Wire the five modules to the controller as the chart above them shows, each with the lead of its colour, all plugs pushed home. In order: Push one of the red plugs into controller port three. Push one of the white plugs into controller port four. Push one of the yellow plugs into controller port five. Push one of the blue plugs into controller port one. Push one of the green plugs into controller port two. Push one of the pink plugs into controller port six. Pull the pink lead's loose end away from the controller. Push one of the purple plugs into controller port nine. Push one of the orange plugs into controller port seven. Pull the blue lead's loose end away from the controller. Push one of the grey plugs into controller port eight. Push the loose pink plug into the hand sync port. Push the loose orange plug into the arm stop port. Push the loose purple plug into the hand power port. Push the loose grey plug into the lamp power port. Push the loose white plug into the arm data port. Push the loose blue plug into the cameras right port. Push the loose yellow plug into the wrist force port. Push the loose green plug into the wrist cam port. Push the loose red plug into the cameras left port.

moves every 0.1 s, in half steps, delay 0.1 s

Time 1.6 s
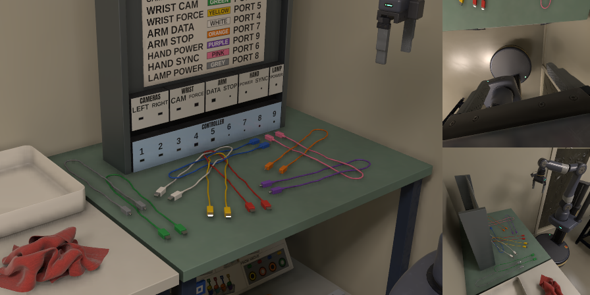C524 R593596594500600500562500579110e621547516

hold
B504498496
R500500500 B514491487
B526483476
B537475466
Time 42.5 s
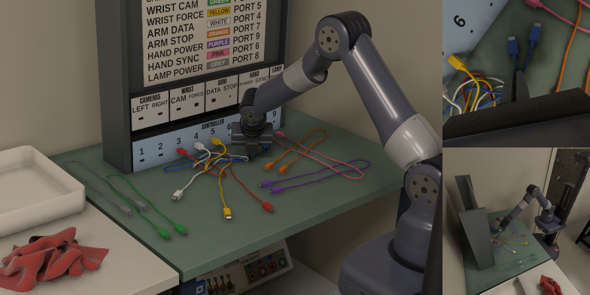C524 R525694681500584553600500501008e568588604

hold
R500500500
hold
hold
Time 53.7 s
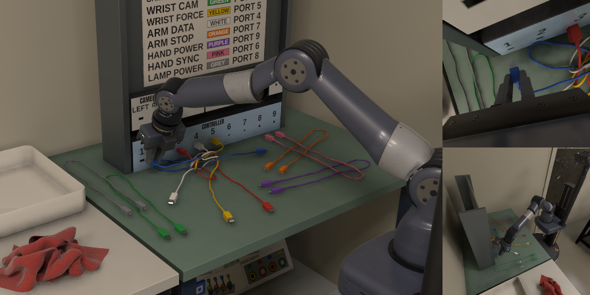C524 R459686647473591533579501561016e545603592

R498496506
hold
hold
hold
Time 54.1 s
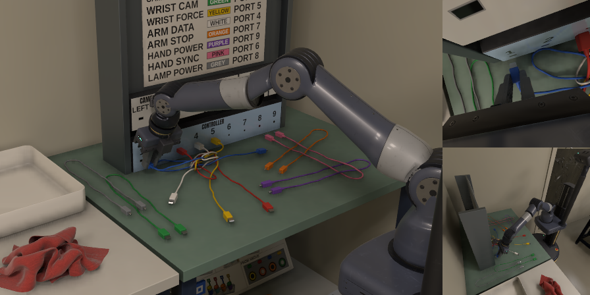C524 R457688650472590533579502562016e544606593

R501500509501498498500
R499500516
R496502518
R495500513502500501500
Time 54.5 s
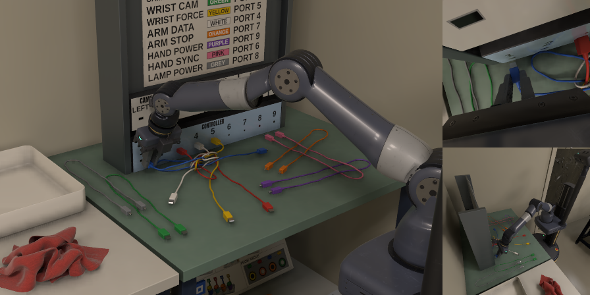C524 R457689652473591533578501562016e543608594

R494498513
R491498514
R490498516
R488498517
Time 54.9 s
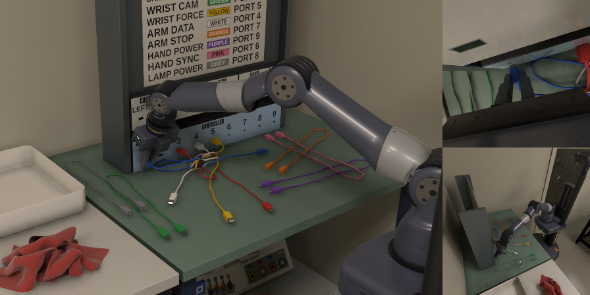C524 R455689654474591533578500563016e542611596

R491498514
hold
R499498504
R503498497
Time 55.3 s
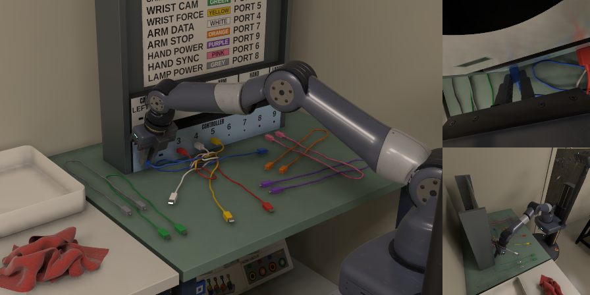C524 R455689655474591532578500563016e541614596

R506498496
hold
hold
hold
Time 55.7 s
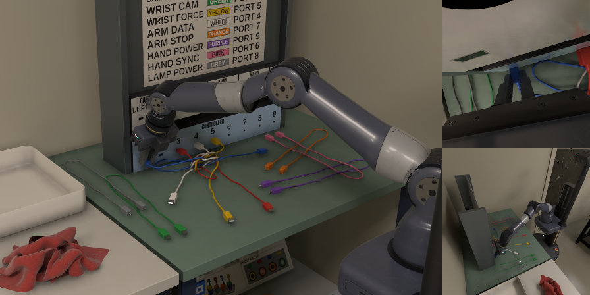C524 R455689655473590533578500563016e542612596

R504498499498500499515
R503498499498500499511
hold
hold
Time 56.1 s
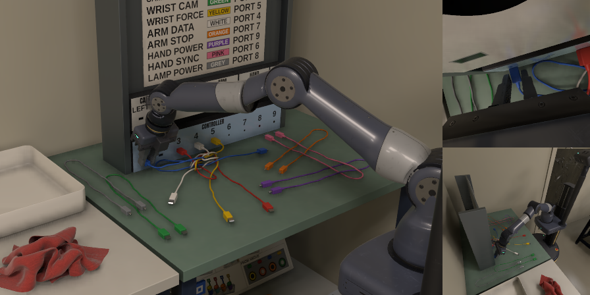C524 R455689655473590533578501563026e542612596

hold
hold
hold
R513466488500498500500
R521440471500490500504
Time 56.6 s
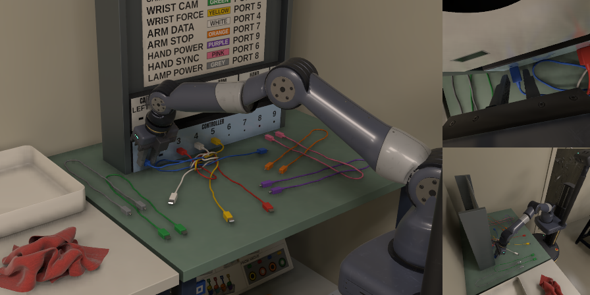C524 R455689654473591533578501563027e542612596

R516446455502468501500
R508478446502446501500
R504492444500438500497
R504494444500436500500
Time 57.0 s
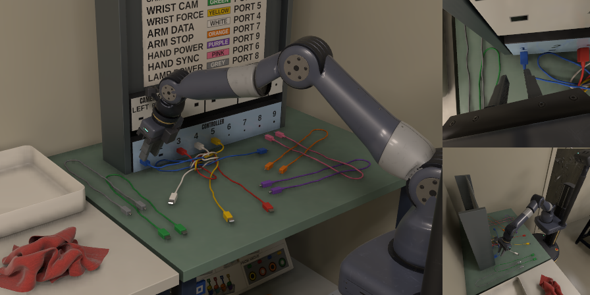C524 R457680644464590525557500582031e548599592

R505496443500434500500
R508496441500434500500
R508496441499436502500
R508494441499436502500
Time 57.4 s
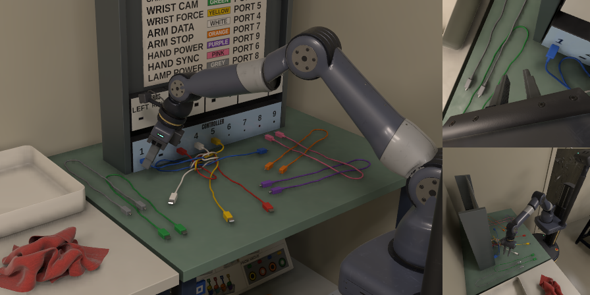C524 R458680632457590505511500599028e551594591

R510496442500434500500
R510498442500434500500
R510498442498434499500
R510498442497434501500
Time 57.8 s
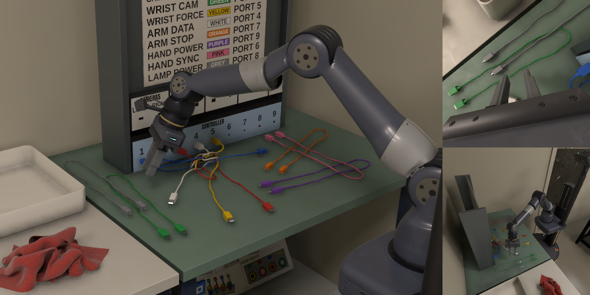C524 R460679619459590484463500593028e552593591

R512500441497434501500
R514500441499434502500
R515502444500436500500
R515502446500436500500
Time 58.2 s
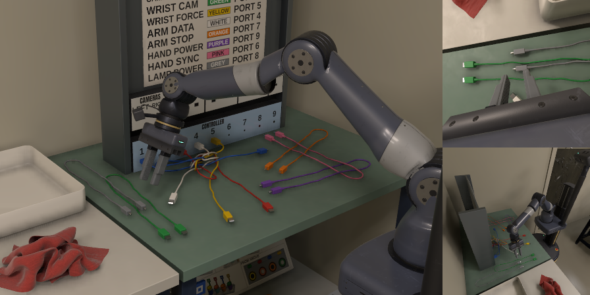C524 R462679606471589465423500564028e549596590

R515502446498436499500
R515502446498436499500
R515502446497436501500
R516502448497436501500
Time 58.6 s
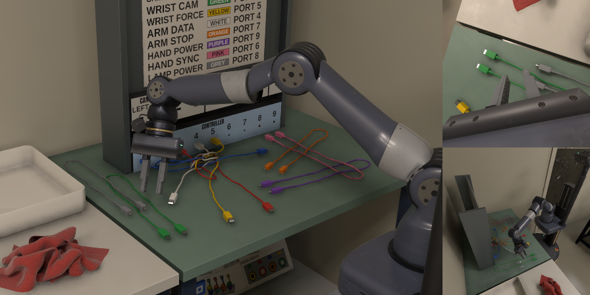C524 R464680594491589455402500521028e544601588

R516504448498434499500
R515504450500434500500
R517512457500436500500
R519518464498438499500
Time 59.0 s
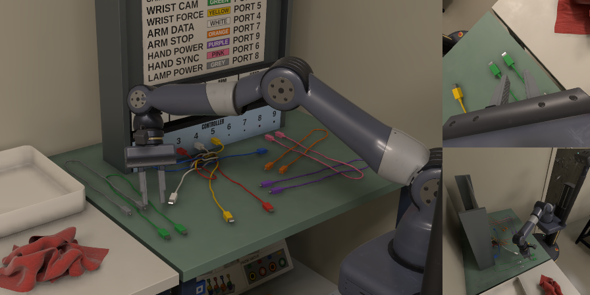C524 R467682584513589456404500471028e538608583

R516522478498456499500
R513520488500472500500
R508510494500488500500
hold
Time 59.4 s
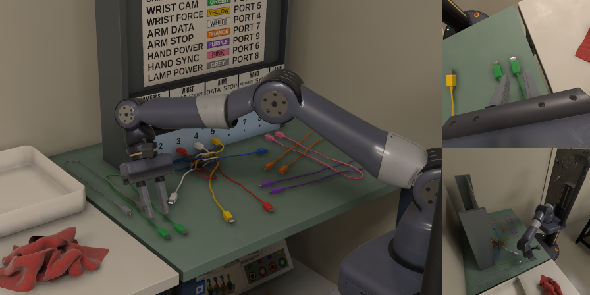C524 R470686579526588461417500444028e534614579

R502498501500500500500
hold
hold
R509510493502502501500
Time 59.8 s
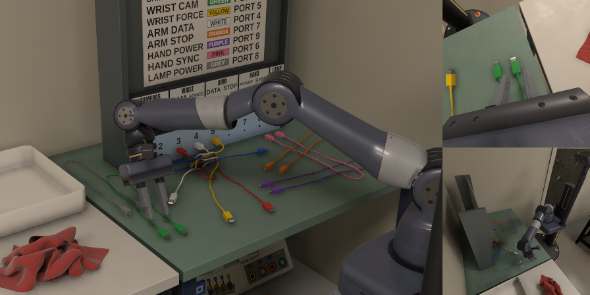C524 R470687579526588461417500444028e534614579

R513520488503502503500
R513526486
R511528487
R510524489
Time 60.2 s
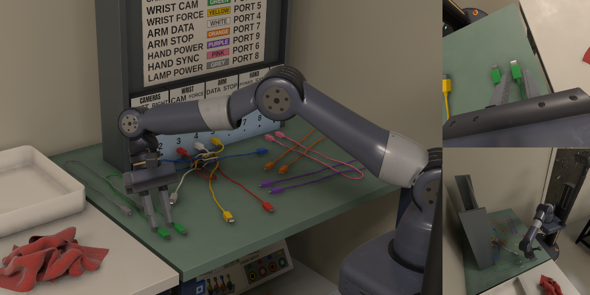C524 R472691577525589462417500445028e535611578

R507516492
R506508496
hold
hold
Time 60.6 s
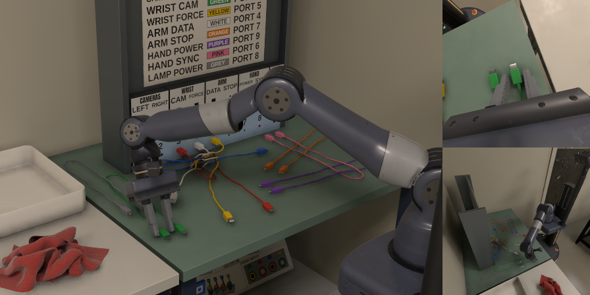C524 R473695575525589462417500445028e534611577

R503498499500502500472
hold
hold
hold
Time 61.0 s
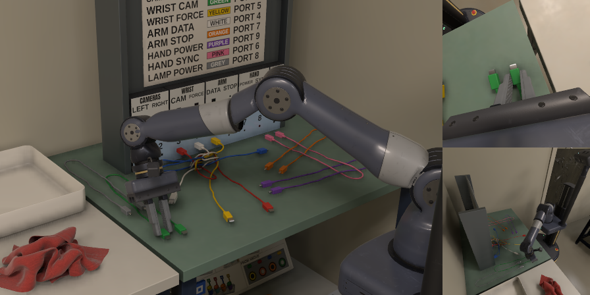C524 R473695575525589462416500446017e535611577

R502496501
R502492501
R501484503
R499470504
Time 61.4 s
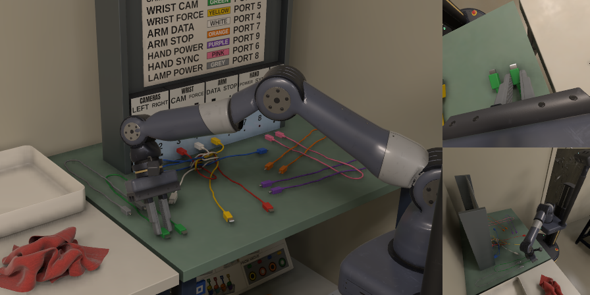C524 R473694575525589462416500445016e535611577

R498458506
R498458506
R501468504
R501480503
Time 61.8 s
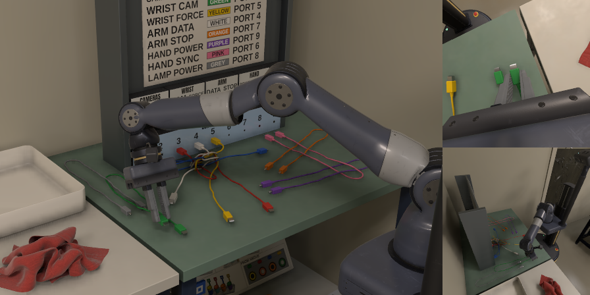C524 R472686576525589462416500445016e536609577

hold
hold
hold
R502494524500526500500
R503490547502552501500
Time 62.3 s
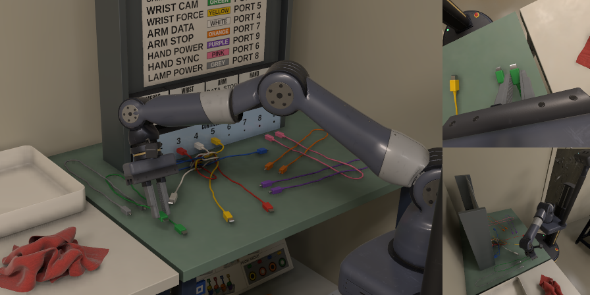C524 R472685577525589462416500445016e536609577

R502488560501562503500
R503490558500562500500
R502490560500562500500
R502488562502564501500
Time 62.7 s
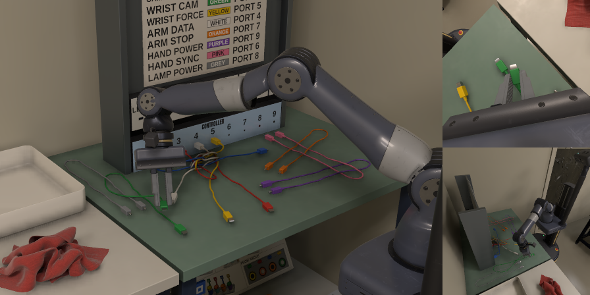C524 R472683588507589455401500484016e542602585

R502488560502562501500
R502488562502562501500
R504488563500562500500
R504488563500562500500
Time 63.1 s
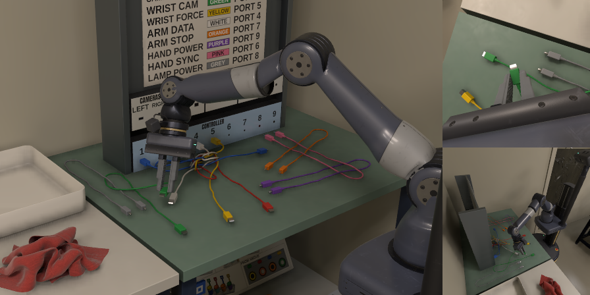C524 R472681601486589458405500531016e549596590

R504490563502560501500
R505488565502562501500
R505488565502564501500
R505488565502562501500
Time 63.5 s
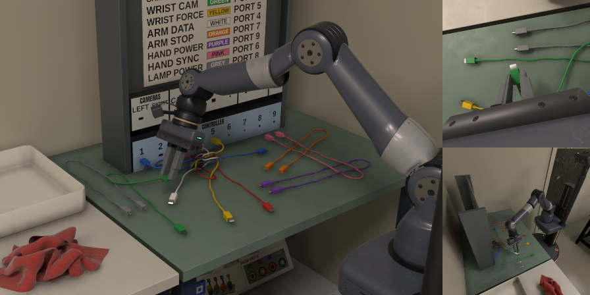C524 R472679615469590468430501571016e555591593

R507490566500560500500
R508488568500562500500
R507490566502564501500
R507490566502562501500
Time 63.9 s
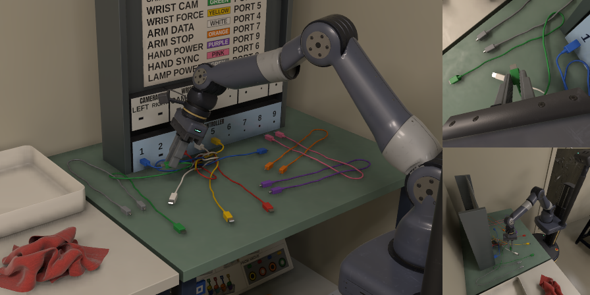C524 R473677630458590486470501595016e560588594

R507490566500562500500
R506496561500562500500
R502508556502564501500
R498518548502562501500
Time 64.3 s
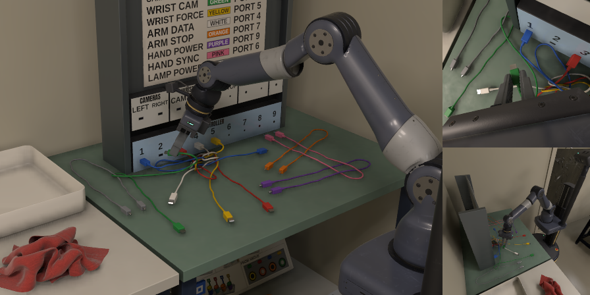C524 R474676644457590507516501599016e561587595

R493530540500562500500
R489540537500564500500
R484544535502560501500
R482542534502554501500
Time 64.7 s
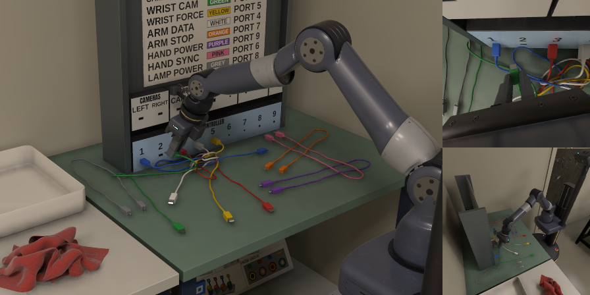C524 R472683654465590525559500581016e556593596

R487526525499534502500
R491506514499512502500
hold
hold
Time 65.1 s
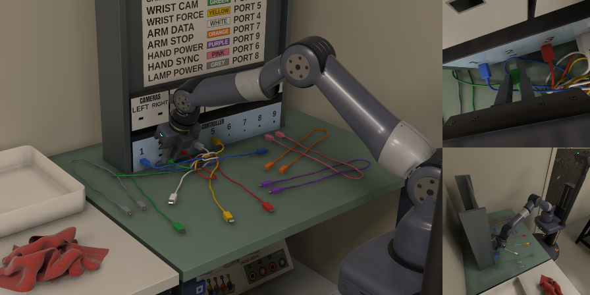C524 R469689659472590534578500563016e550601598

R502498501
hold
hold
R501498503
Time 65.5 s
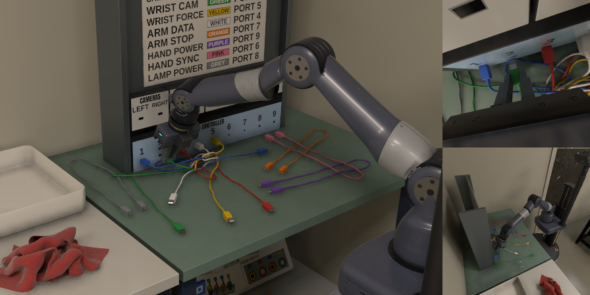C524 R469689660472590534578500563016e550601598

R499498508500502500500
R500498513
R500500513502502501500
R496498511
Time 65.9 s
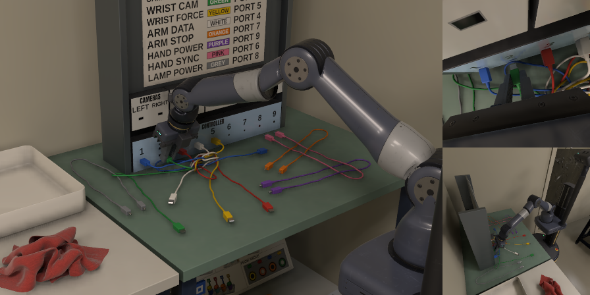C524 R468689661473590534578500562016e549602599

R495498509
R494498511
R491498514
R490498516
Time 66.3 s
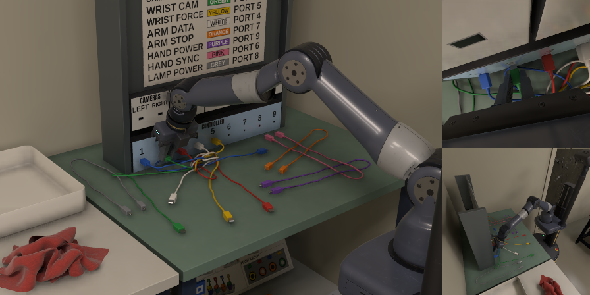C524 R467689663473590535579500562016e548605600

R488498517
R490498516
hold
R498498506
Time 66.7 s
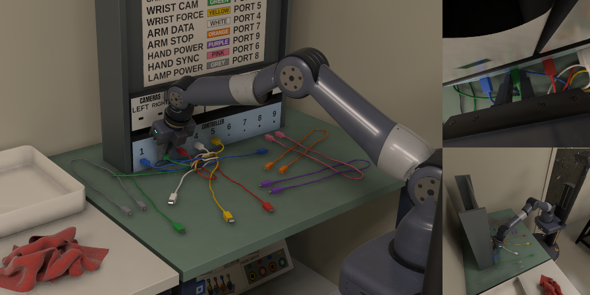C524 R466689665474590534579500562016e547608601

R503498499
R506498496
hold
hold
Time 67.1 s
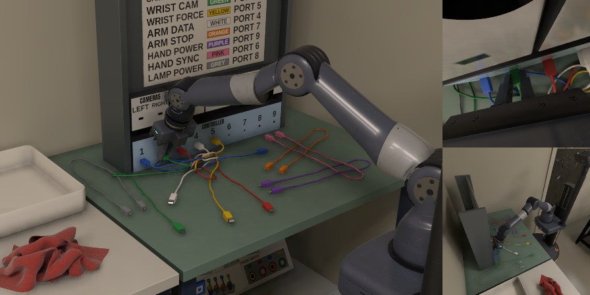C524 R466689665472589535579500562016e548606600

R504498499498500499515
R502498501498500499511
hold
hold
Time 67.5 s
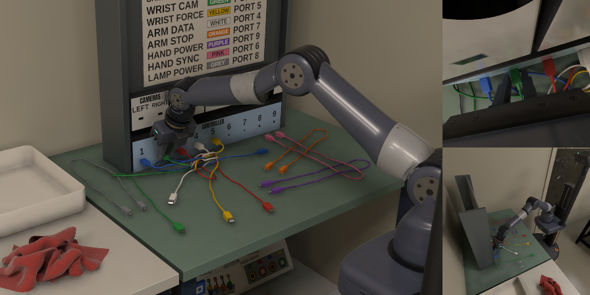C524 R466689665472590534579500562026e548606601

hold
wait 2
R513468488
R527442482500500500497
R555446506500502500507
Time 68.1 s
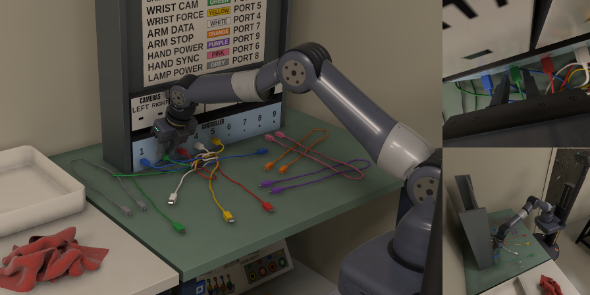C524 R467685663472590535579500562027e549604600

R579476536
R590488552
R591490555
R591492555
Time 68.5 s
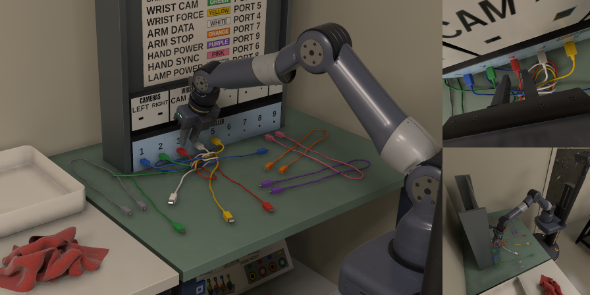C524 R484680671473590535579500561024e558594601

R589494554498500499500
R591496555
R591498555499500497500
R589498554
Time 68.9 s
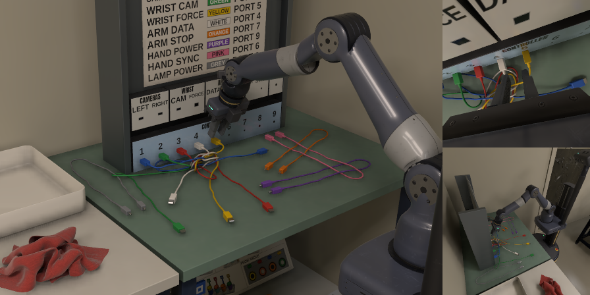C524 R503679683473590534579501561024e568589606

R590500552
R590502552
R589502554499502497500
R591504555
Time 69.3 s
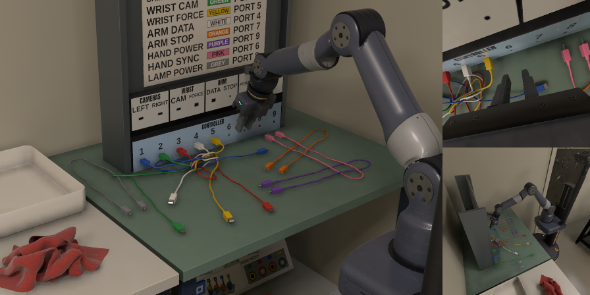C524 R522679695474591533579500561024e577588611

R589506554
R587508555
R575514552498500499500
R544522537
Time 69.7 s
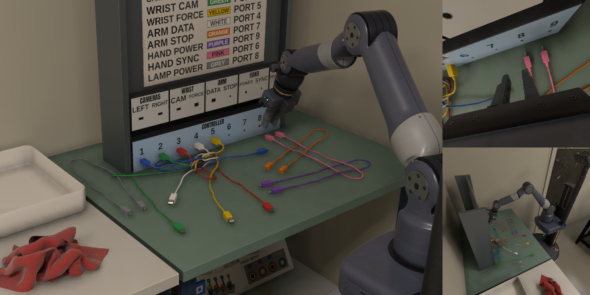C524 R541681707475591533579500561024e586590618

R512528519
R496518505
hold
hold
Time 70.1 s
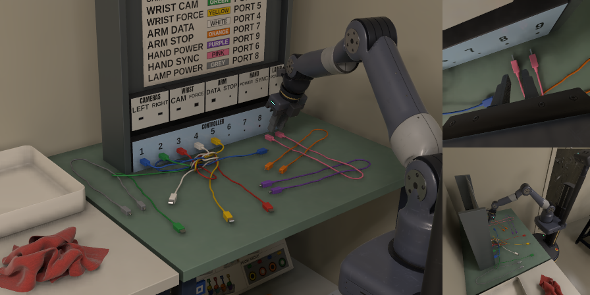C524 R544686712475591532579500561024e587594623

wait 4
R501498498
hold
hold
R497510503504500501500
R493524508505498504500
R490530509
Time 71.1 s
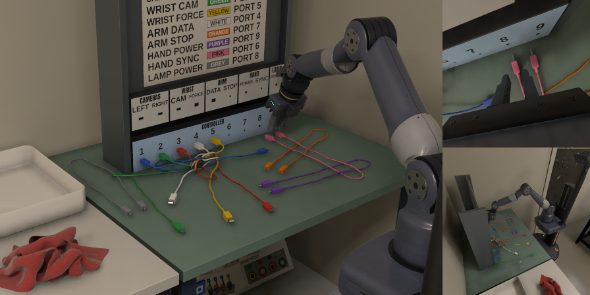C524 R543687712475591533579500561024e587595623

R492530510
R492524510
R495516507
R499506502
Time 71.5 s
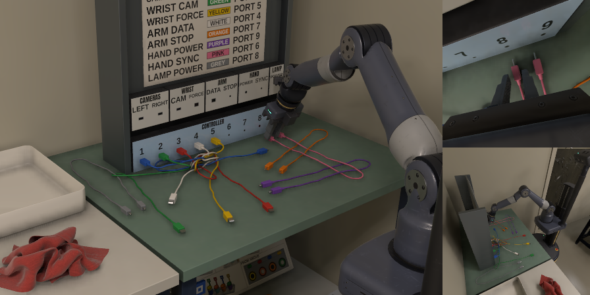C524 R541693714473590534579500562024e585600626

hold
hold
R500498500500500500476
hold
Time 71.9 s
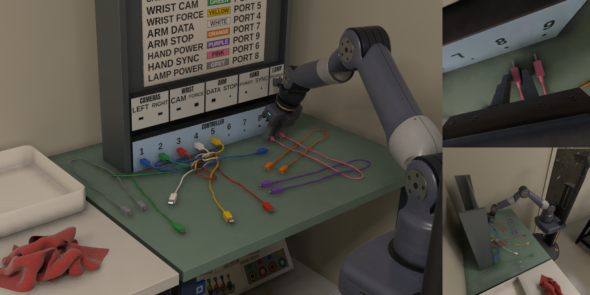C524 R541694715473590534579500562024e585600627

hold
hold
hold
hold
hold
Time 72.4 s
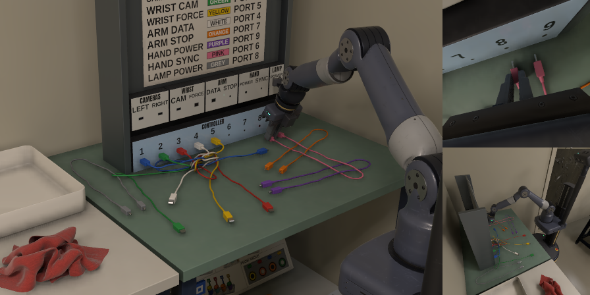C524 R541694715473590534579500562012e585601627

R501492496
R503484497
R504470495
R506460494
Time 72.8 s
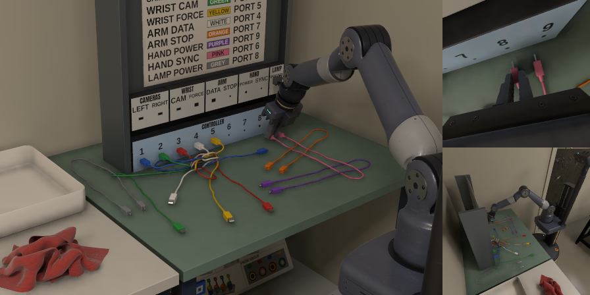C524 R541692714473590534579500562012e585600626

R505460493
R504466495
R503480497
hold
